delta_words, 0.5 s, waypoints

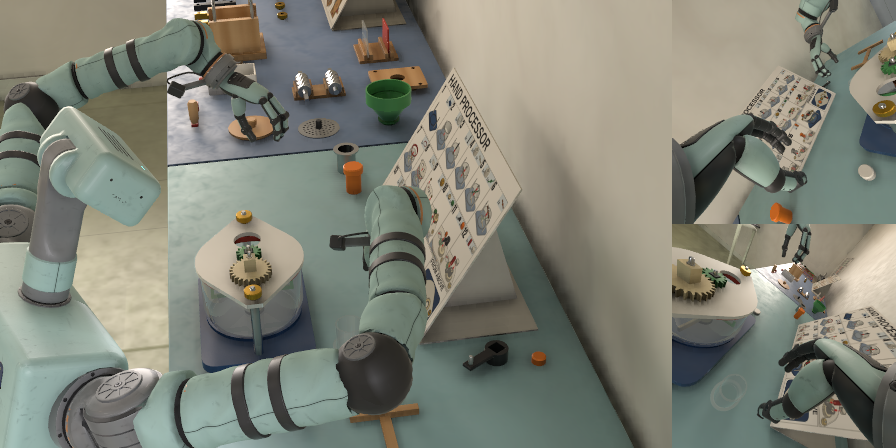R 17 949 1305, -12 99 1, 0 -1 100, 54, tips 12 6 105, 20 72 106, 6 73 106. L -156 875 1627, 24 97 -10, -89 26 37, 38, tips 13 -14 104, 20 -64 105, 5 -65 105. Base. Camera 1082, -2 55 84, 100 4 0

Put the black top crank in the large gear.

R right 38 down 3 near 84 tipnear 1 cw 4 tipright 5 open 1t500500500i500500500m500500500 L down 2 tipaway 0 close 1t501500500i500500500 B500500500
